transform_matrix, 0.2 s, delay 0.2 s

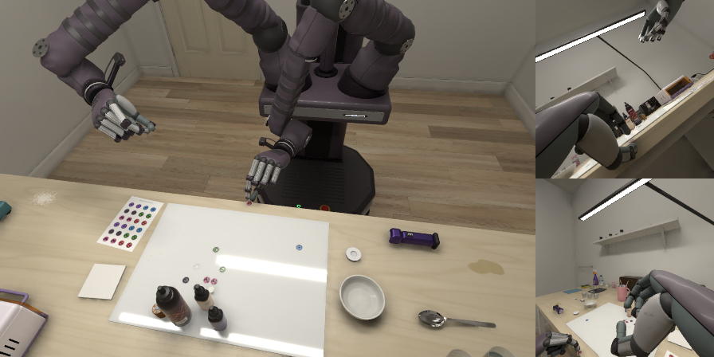R 582 -372 943, 11 80 -59, 84 24 49, 11, tips 16 23 121, 16 62 123, 6 35 80, -9 32 70, -22 32 62. L 575 -165 750, 79 -28 -55, -51 18 -84, 4, tips 15 -27 140, 15 -58 140, 7 -35 80, -8 -32 70, -22 -31 63. Camera 1041 -12 1338, -66 -15 -73, -18 98 -4
right matrix: -0.533 0.838 0.115 0.582 0.554 0.243 0.796 -0.372 0.640 0.488 -0.594 0.943; gripper: 0.011; thumb: 0.016 0.023 0.121; index: 0.016 0.062 0.123; middle: 0.006 0.035 0.080; ring: -0.009 0.032 0.070; little: -0.022 0.032 0.062
left matrix: -0.335 -0.513 0.790 0.575 -0.942 0.185 -0.280 -0.165 -0.002 -0.838 -0.546 0.750; gripper: 0.004; thumb: 0.015 -0.027 0.140; index: 0.015 -0.058 0.140; middle: 0.007 -0.035 0.080; ring: -0.008 -0.032 0.070; little: -0.022 -0.031 0.063

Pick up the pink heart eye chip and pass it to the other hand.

right index: 0.015 0.061 0.123; little: -0.022 0.032 0.063
left matrix: -0.336 -0.513 0.790 0.584 -0.942 0.185 -0.280 -0.165 -0.002 -0.838 -0.546 0.744; little: -0.022 -0.032 0.063
